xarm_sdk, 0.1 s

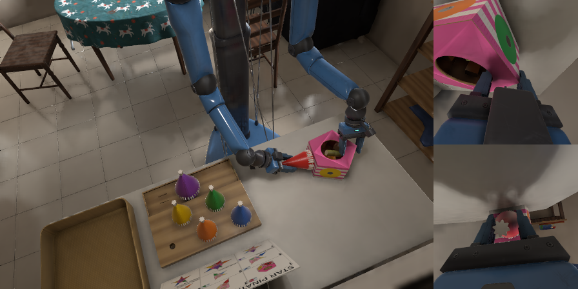R 445 28 41, 19 82 -54, -98 22 0, 46. L 504 250 90, 39 -10 -91, 24 97 0, 54. Base. Camera 900 -361 1094, -53 11 -84, 35 93 -10
right.set_servo_cartesian([444.7, 28.4, 41.4, -179.8, 57.2, -102.7])
right.set_gripper_position(416)
left.set_servo_cartesian([504.2, 250.5, 90.2, 179.9, 23.9, 166.0])
left.set_gripper_position(486)
base.move(0.0, 0.0, 0.0)

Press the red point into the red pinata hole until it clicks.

right.set_servo_cartesian([445.8, 33.6, 41.2, -179.8, 57.3, -102.6])
right.set_gripper_position(390)
left.set_servo_cartesian([504.1, 250.0, 90.8, 180.0, 23.9, 166.1])
left.set_gripper_position(397)
base.move(0.1, 0.1, 0.0)
